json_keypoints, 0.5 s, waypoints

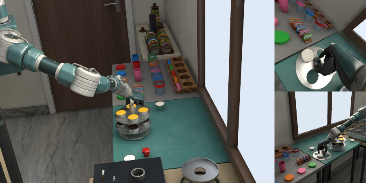R 587 -76 820, -2 17 -99, 99 17 0, 20, tips 15 23 124, 15 72 126, 6 44 74, -10 40 66, -21 40 59. Base. Camera 125 -1631 1745, 26 85 -46, 94 -34 -9
{"arm": {"points": [589.7, -95.5, 938.3, 567.3, -78.9, 819.9, 606.6, -72.3, 820.1], "thumb": [15.3, 22.7, 124.4], "index": [15.3, 71.5, 125.9], "middle": [6.3, 43.7, 74.1], "ring": [-9.6, 40.3, 65.7], "little": [-21.1, 39.6, 59.0]}, "base": [0.0, 0.0, 0.000]}

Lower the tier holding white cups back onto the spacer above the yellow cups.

{"arm": {"points": [589.7, -95.3, 938.2, 571.7, -78.0, 819.8, 602.4, -72.8, 820.0], "thumb": [15.3, 27.7, 124.4], "index": [15.3, 64.5, 124.9], "middle": [6.0, 43.9, 74.4], "ring": [-9.6, 39.6, 66.2], "little": [-20.9, 39.5, 59.1]}, "base": [-0.1, 0.1, 0.000]}
